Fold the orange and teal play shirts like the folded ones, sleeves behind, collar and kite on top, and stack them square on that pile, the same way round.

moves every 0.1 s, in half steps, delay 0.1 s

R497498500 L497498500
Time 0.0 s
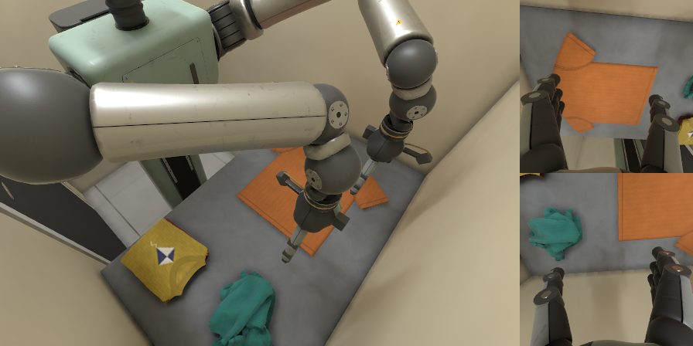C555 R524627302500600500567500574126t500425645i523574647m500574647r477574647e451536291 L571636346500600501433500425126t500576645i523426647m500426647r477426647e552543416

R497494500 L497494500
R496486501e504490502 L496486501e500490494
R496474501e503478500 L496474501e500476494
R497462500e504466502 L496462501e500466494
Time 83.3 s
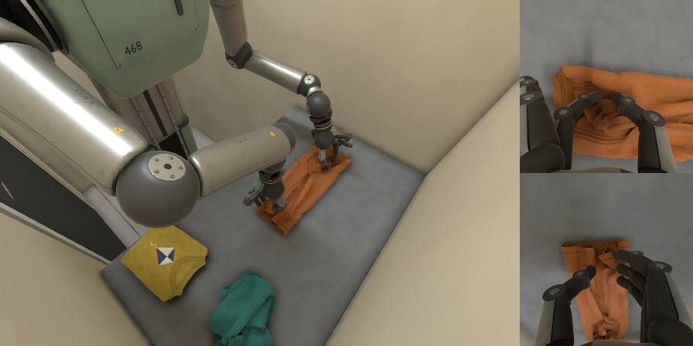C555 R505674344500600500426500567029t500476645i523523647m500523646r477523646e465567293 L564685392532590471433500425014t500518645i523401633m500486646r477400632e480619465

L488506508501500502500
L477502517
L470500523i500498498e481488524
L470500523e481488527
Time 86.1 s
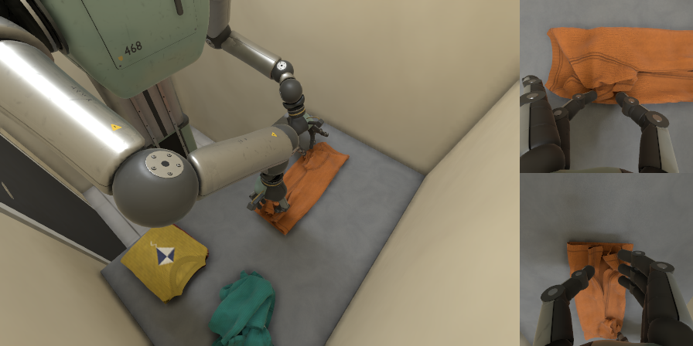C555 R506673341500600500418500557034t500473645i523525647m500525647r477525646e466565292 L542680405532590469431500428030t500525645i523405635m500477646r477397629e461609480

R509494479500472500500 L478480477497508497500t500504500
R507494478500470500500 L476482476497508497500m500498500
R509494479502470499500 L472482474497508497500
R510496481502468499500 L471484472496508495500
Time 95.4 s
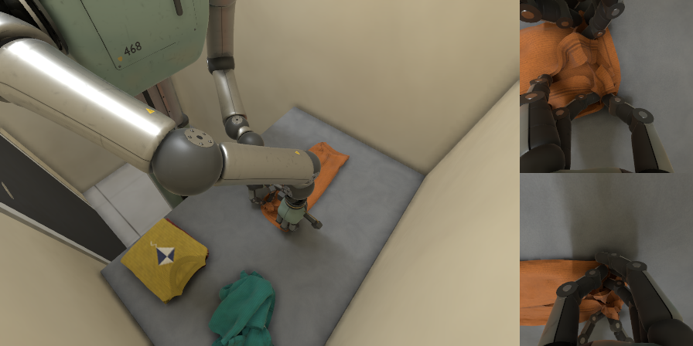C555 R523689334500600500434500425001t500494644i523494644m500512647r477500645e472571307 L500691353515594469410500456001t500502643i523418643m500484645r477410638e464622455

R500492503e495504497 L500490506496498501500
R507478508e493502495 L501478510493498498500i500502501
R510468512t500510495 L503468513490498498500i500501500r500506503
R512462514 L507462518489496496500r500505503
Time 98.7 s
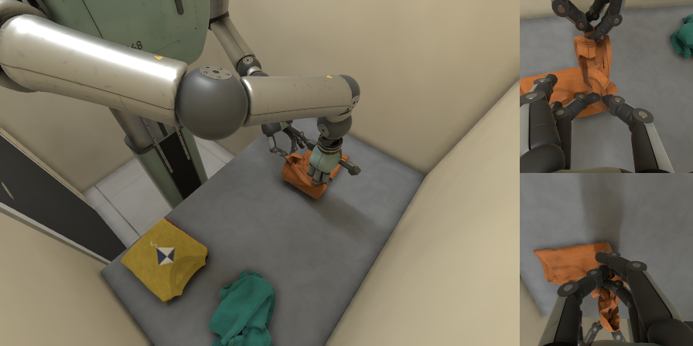C555 R546656356508600503434508426000t500496644i523494644m500513648r477497644e482556320 L519658379536574444416499445001t500502643i523423645m500484645r477423645e459599491

R479498468500506500500 L482500473500504500500 B500508513
R474498462500506500500 L478498467502506499500 B501509516
R469498455500506500500 L475498463502508499500 B501511518
R467498452500508500500 L476498460500508500500 B501511519
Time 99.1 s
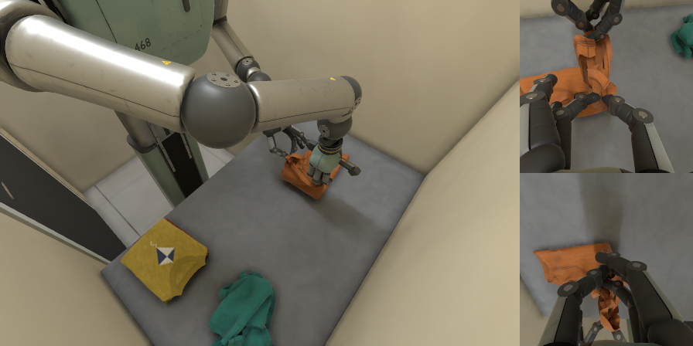C555 R546656356508600503434508426000t500496644i523494644m500513648r477497644e485555316 L519658379536575444416500445001t500502643i523423645m500484645r477423645e456602490

R466498446500508500500 L474500457500508500500 B501513521
R465498446500508500500 L473498453499508498500 B501513522
R463498445500510500500 L471498452500510500500 B501514522
R461498444500510500500 L470498453500510500500 B501514523
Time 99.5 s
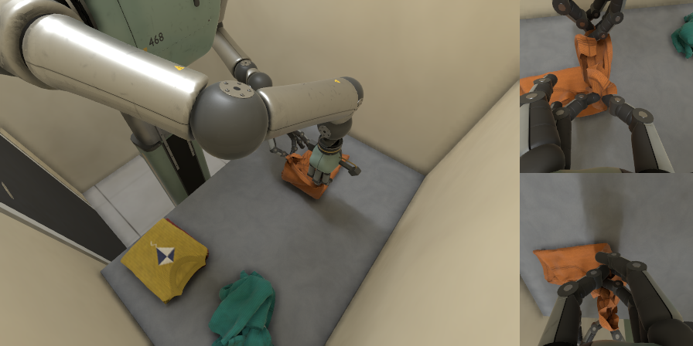C555 R546656356508600503434508425000t500496644i523494644m500513648r477497644e489555310 L519658379537574444416500445001t500502643i523423645m500484645r477423645e452607489

R462498443500510500500 L469498453500510500500 B501514523
R463500446500508500500 L470498453500508500500 B501513523
R465500447500508500500 L472498454500508500500 B502513522
R468498449500508500500 L476500459500508500500 B502512520
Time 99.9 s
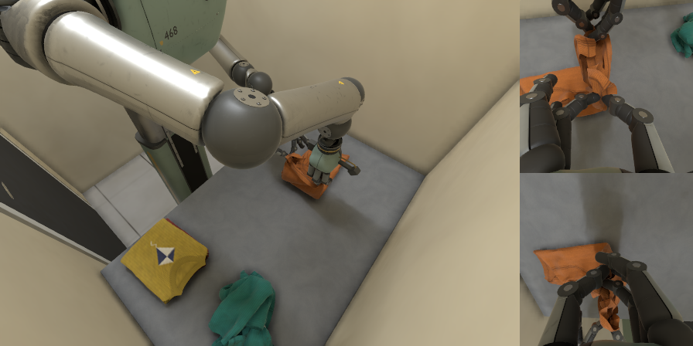C555 R546656356509600503434508426000t500496644i523494644m500513648r477497644e493554306 L519658379536575444416500445001t500502643i523423645m500484645r477423645e448611487

R471498454500508500500 L478500462500508500500e505514476 B501511518
R473498460500506500500 L479498466500506500500e505512479 B500510516
R475498466500506500500 L480498472500506500500e500508479 B501508514
R481498472 L483498475e499508480 B501507512
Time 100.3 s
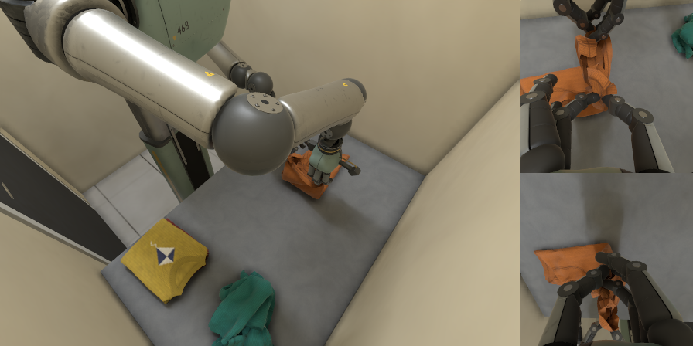C555 R546656356509600503434508426000t500496644i523494644m500513648r477497644e496554304 L520658379536575444416499445001t500502643i523423645m500484645r477423645e447614485

R485500479500504500500 L487498479500504500500 B501505509
R490500485 L491500487 B500504506
R495498494
hold
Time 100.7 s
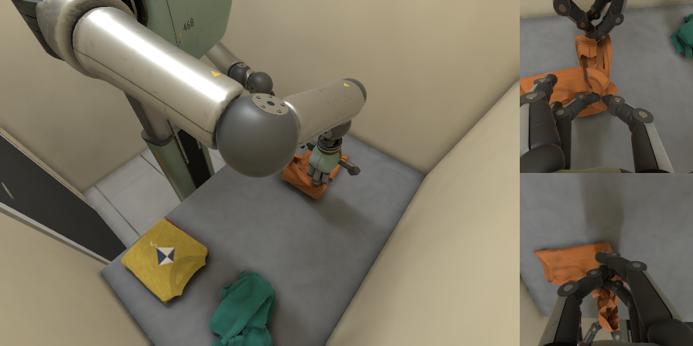C555 R546657356509600503434508426000t500496644i523494644m500513648r477497644e498554303 L520658379536575444416499445001t500502643i523423645m500484645r477423645e446615485

hold
R497498499 L497498499
hold
hold
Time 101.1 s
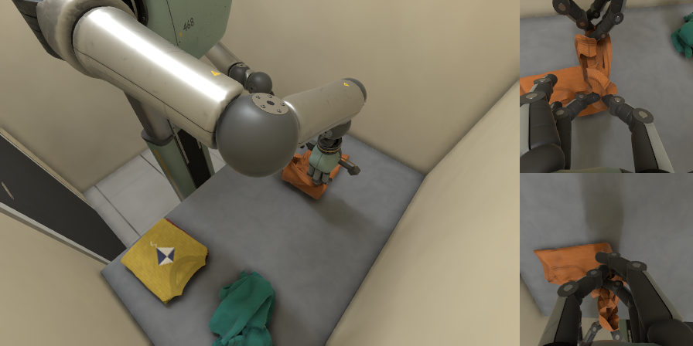C555 R546656356509600503434508426000t500496644i523494644m500513648r477497644e498554303 L519658379536575444416499445001t500502643i523423645m500484645r477423645e446615485

hold
hold
R505492511 L504492509501498497500
R513486518501500497500 L511486519501496497500
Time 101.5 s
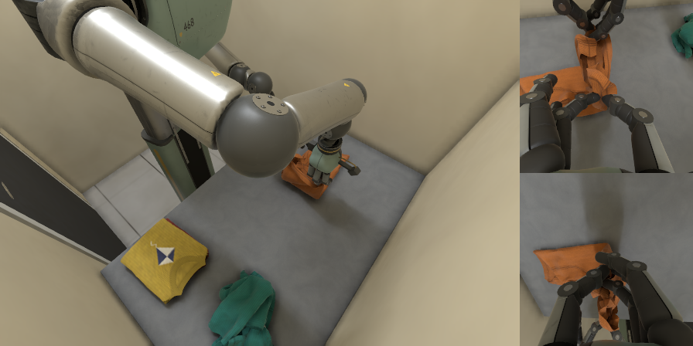C555 R546656356509600503434508426000t500496644i523494644m500513648r477497644e498554303 L519658379536575444416500445001t500502643i523423645m500484645r477423645e446615484

R518484524 L516484523503494496500
R522486527501500497500 L519486526503494496500
R523490529501502497500 L522490527503494496500
R523496529500502496500 L523494529503494496500
